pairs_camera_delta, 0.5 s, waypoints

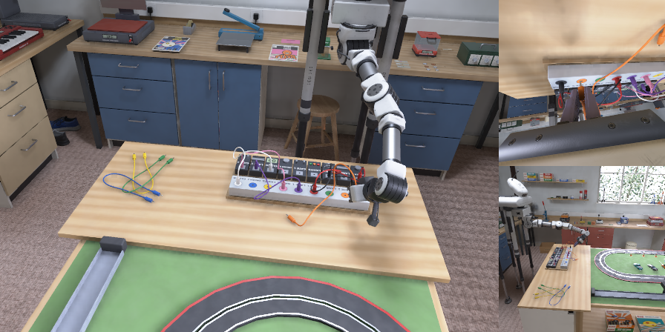R 332 91 1236, -16 15 98, -98 10 -17, 12. Base. Camera 890, 2 -81 -58

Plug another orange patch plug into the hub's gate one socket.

position x=-2 y=+0 z=+11 rotation rx=-0.1 ry=+0.0 rz=+0.0 grip=-12 | base forward=+0 left=+0 turn_left=+0.0
